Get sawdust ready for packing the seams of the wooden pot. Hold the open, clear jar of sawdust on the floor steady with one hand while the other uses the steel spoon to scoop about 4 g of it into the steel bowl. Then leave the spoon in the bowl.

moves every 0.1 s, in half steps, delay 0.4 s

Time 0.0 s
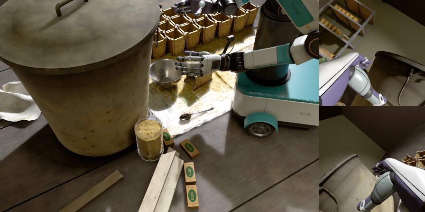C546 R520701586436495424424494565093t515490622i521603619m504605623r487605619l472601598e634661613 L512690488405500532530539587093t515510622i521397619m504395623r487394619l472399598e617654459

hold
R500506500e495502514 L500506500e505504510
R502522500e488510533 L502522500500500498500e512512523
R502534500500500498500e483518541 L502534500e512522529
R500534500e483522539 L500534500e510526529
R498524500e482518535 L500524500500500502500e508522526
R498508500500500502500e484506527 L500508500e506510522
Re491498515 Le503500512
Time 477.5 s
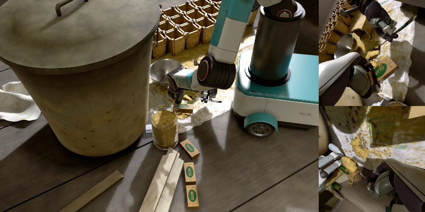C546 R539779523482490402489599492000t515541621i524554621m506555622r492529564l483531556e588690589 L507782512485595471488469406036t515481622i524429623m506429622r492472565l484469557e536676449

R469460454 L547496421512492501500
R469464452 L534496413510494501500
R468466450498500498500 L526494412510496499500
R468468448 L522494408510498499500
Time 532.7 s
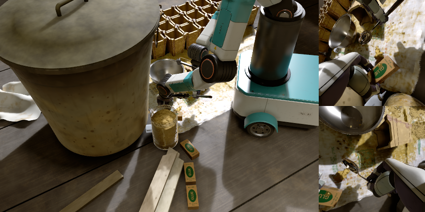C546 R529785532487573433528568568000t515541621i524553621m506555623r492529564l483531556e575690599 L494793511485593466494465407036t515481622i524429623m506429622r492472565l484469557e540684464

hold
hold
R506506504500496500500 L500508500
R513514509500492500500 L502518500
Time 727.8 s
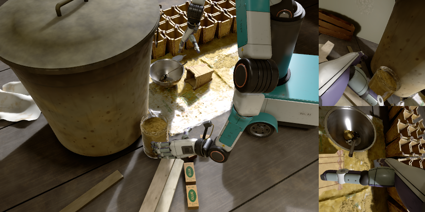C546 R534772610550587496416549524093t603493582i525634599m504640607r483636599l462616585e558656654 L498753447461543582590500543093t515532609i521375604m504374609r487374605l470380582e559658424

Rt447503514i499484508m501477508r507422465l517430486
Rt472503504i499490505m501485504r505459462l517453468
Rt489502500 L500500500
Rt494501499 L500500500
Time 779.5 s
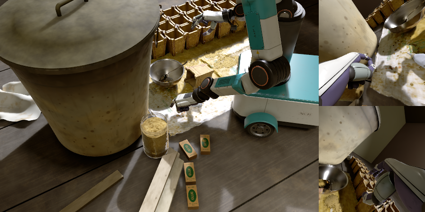C546 R537740605443582507419443511056t515512622i523583623m507583623r491532578l482532570e597656654 L514781504491599495593507465000t533422595i529390616m505471575r492473569l481472564e579678451

Lt500501501
Lt499514513i498501501m500497511r500501500
Lt495535525i497504503m500481533r500499502l501499501
Lt489564527i496506503m500453546r500499503l501499502
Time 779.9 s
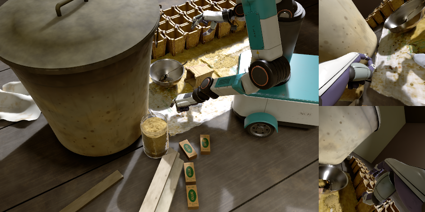C546 R537740605443582507419443511056t515512622i523583623m507583623r491532578l482532570e597656654 L514781504491599495593507465000t533422595i529390616m505471575r492474569l481472564e579678451

Lt486567515i497505502m501437535r500497506l501497505
Lt487554503i498503501m501445515
Lt492530497m501466501
Lr499499502l501499502
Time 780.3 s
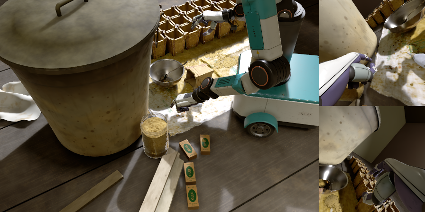C546 R537740605443582507419443511056t515512622i523583623m507583623r491532578l482532570e597656654 L514781504491599495593507465000t531436608i527391617m505467589r492474569l481472564e579678451

Ll501499502
Lr500499501
Lr500499501l501499501
Lr500499501
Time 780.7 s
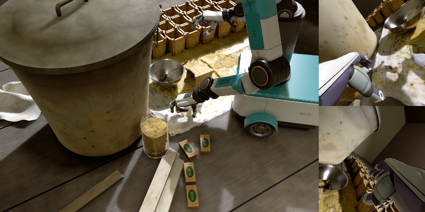C546 R537740605443582507419443511056t515512622i523583623m507583623r491532578l482532570e597656654 L514781504491599495593507465093t516506623i524396619m506400624r492471575l481469569e579678451

hold
hold
hold
hold
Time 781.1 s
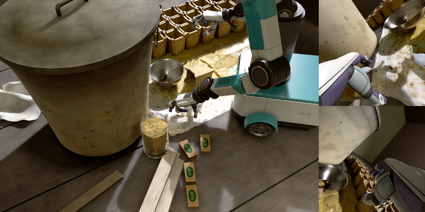C546 R537740605443582507419443511056t515512622i523583623m507583623r491532578l482532570e597656654 L514781504491599495593507465093t515510622i524396619m506395623r492470577l481468571e579678451

hold
hold
hold
hold
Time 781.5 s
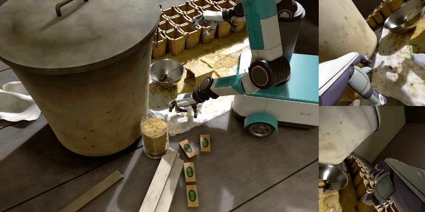C546 R537740605443582507419443511056t515512622i523583623m507583623r491532578l482532570e597656654 L514781504491599495593507465093t515510622i524396619m506395623r492469578l481468571e579678451

hold
hold
hold
hold
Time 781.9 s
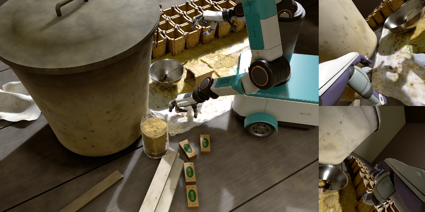C546 R537740605443582507419443511056t515512622i523583623m507583623r491532578l482532570e597656654 L514781504491599495593507465093t515510622i524396619m506395623r492469578l481468571e579678451

hold
hold
hold
hold
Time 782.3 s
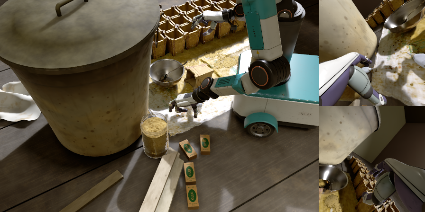C546 R537740605443582507419443511056t515512622i523583623m507583623r491532578l482532570e597656654 L514781504491599495593507465093t515510622i524396619m506395623r492469578l481468571e579678451

hold
hold
hold
hold
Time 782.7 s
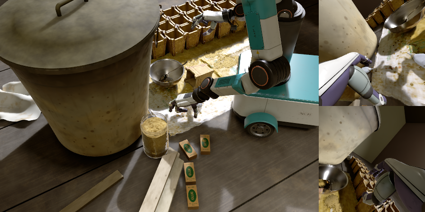C546 R537740605443582507419443511056t515512622i523583623m507583623r491532578l482532570e597656654 L514781504491599495593507465093t515510622i524396619m506395623r492469578l481468571e579678451

hold
hold
hold
hold
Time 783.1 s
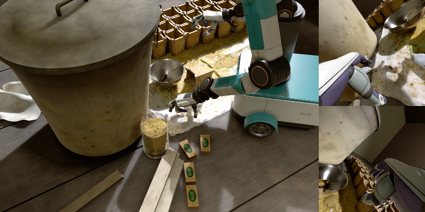C546 R537740605443582507419443511056t515512622i523583623m507583623r491532578l482532570e597656654 L514781504491599495593507465093t515510622i524396619m506395623r492469578l481468571e579678451

hold
hold
hold
hold
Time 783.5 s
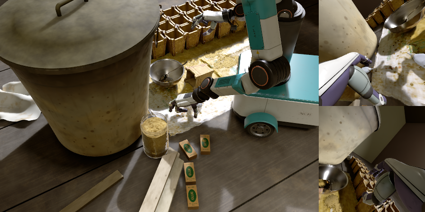C546 R537740605443582507419443511056t515512622i523583623m507583623r491532578l482532570e597656654 L514781504491599495593507465093t515510622i524396619m506395623r492469578l481468571e579678451

hold
hold
hold
hold
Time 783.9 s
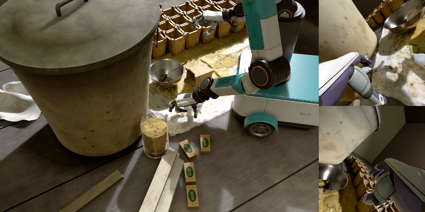C546 R537740605443582507419443511056t515512622i523583623m507583623r491532578l482532570e597656654 L514781504491599495593507465093t515510622i524396619m506395623r492469578l481468571e579678451

hold
hold
hold
hold
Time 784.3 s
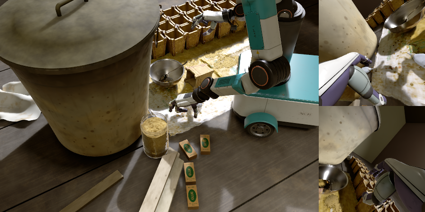C546 R537740605443582507419443511056t515512622i523583623m507583623r491532578l482532570e597656654 L514781504491599495593507465093t515510622i524396619m506395623r492469578l481468571e579678451

hold
hold
hold
hold
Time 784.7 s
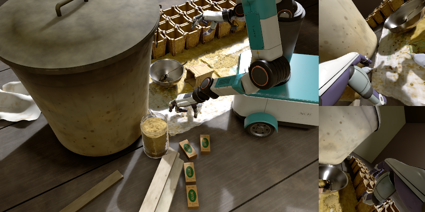C546 R537740605443582507419443511056t515512622i523583623m507583623r491532578l482532570e597656654 L514781504491599495593507465093t515510622i524396619m506395623r492469578l481468571e579678451

hold
hold
hold
hold
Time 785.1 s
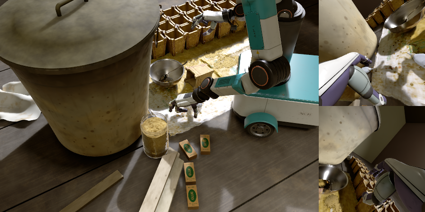C546 R537740605443582507419443511056t515512622i523583623m507583623r491532578l482532570e597656654 L514781504491599495593507465093t515510622i524396619m506395623r492469578l481468571e579678451

hold
L504502506500508500500t500499500m500501500
L507502514500516500500t500495500i500504501m500505500
L511504517500526500500t500492500i500507502m500508500
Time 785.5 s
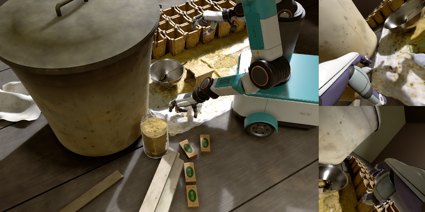C546 R537740605443582507419443511056t515512622i523583623m507583623r491532578l482532570e597656654 L514781504491599495593507465093t515510622i524396619m506395623r492469578l481468571e579678451

L514506521500532498500t500490500i500509503m500510500
L516506525500534498500t500490500i500509503m500511500
L516506527502536500500t500489500i500510502m500511500
L516506525502538500500t500489500i500508501m500511500
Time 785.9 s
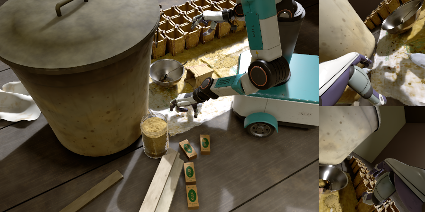C546 R537740605443582507419443511056t515512622i523583623m507583623r491532578l482532570e597656654 L514781504491599496592507461093t515509622i524397619m506395623r492469578l481468571e578678451

L516506525500536498500t500491500i500507500m500505500
L516506527500536498500i500506500m500505500
L516506527502538498500t500497500i499505501m500505500r500500499l501500499
L516506525502538500500t500506500i500502500m500501500r500499500l501500500
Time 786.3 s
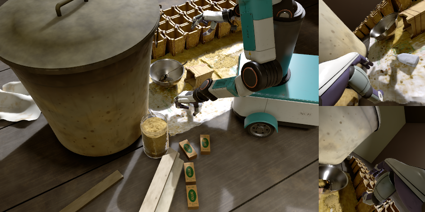C546 R537740605443582507419443511056t515512622i523583623m507583623r491532578l482532570e597656654 L518783511490600499578507437071t515496622i524409623m506410623r492469578l481468571e571678447

L516506525500536500500t500503500m501500500
L516506527500536498500t500499500m500499500
L514506525500536498500t500487499i499502500m500506499r500501499l501500499
L516506525500536498500t501474495i499510500m499513498r500501496l501501497
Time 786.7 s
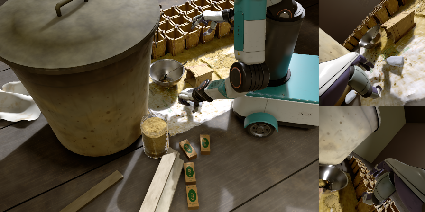C546 R537740605443582507419443511056t515512622i523583623m507583623r491532578l482532570e597656654 L521784517491600501557506418054t515487622i524418623m506418623r492469578l481468571e560677445

L516506527500536498500t500501500i500499500m500499500r500501500l500499500
L516506527502536498500
L516506527502536500500t499514502l500499502
L516506527500538500500
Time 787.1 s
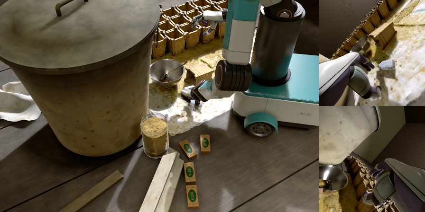C546 R537740605443582507419443511056t515512622i523583623m507583623r491532578l482532570e597656654 L525786522492600504532506405052t515486622i524419623m507419623r492468578l482468570e547677446

L514506527500536498500
L512510521500530498500
L511514519500524498500
L507522514500516500500
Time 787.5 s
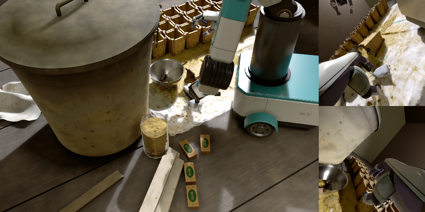C546 R537740605443582507419443511056t515512622i523583623m507583623r491532578l482532570e597656654 L529787528494600506505507400051t515485622i524418623m506419623r492469578l482467570e535677451

L505526508
L502526506
L500526504
L500524504
